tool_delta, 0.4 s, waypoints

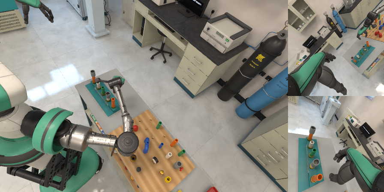R -64 874 646, -1 100 2, 6 -2 100, 46, tips 15 16 124, 24 77 125, 6 77 125, -10 40 66, -21 39 59. L -474 546 795, 0 100 0, -92 0 -38, 96, tips 15 12 123, 21 -106 124, 4 -106 125, -13 -107 122, -28 -104 102. Base. Camera 1111, 12 82 56, 99 -15 0

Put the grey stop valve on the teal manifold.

R411422515500499551500t500500500i500500500m500500500r500500500l500500500 L500500500
